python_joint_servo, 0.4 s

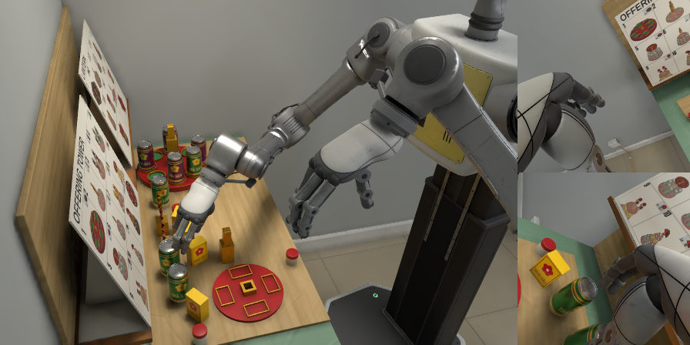R joints 27 28 -34 104 22 -62 4, 680 -143 158, 27 -8 -96, 74 65 16, 70, tips 12 7 134, 26 94 135, 7 94 136, -11 44 71. L joints 61 62 -27 133 68 -108 69, 572 240 515, 0 0 -100, -100 0 0, 104, tips 9 10 133, 25 -112 135, 7 -113 135, -11 -113 131. Torso joints 818. Base. Camera 907 649 948, -37 -72 -59, -90 43 4
right.servo_j([0.467, 0.483, -0.600, 1.819, 0.387, -1.085, 0.072])
right.gripper.move(0.070)
right.move_thumb(0.012, 0.007, 0.134)
right.move_index(0.026, 0.094, 0.135)
right.move_middle(0.007, 0.094, 0.136)
right.move_ring(-0.011, 0.044, 0.071)
left.servo_j([1.070, 1.083, -0.469, 2.320, 1.186, -1.879, 1.197])
left.gripper.move(0.104)
left.move_thumb(0.009, 0.010, 0.133)
left.move_index(0.025, -0.112, 0.135)
left.move_middle(0.007, -0.113, 0.135)
left.move_ring(-0.011, -0.113, 0.131)
torso.move(0.818)
base.move(0.000, 0.000, 0.000)

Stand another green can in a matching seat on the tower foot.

right.servo_j([0.523, 0.319, -0.620, 1.619, 0.180, -1.017, 0.173])
right.gripper.move(0.071)
left.servo_j([1.070, 1.083, -0.468, 2.321, 1.186, -1.879, 1.198])
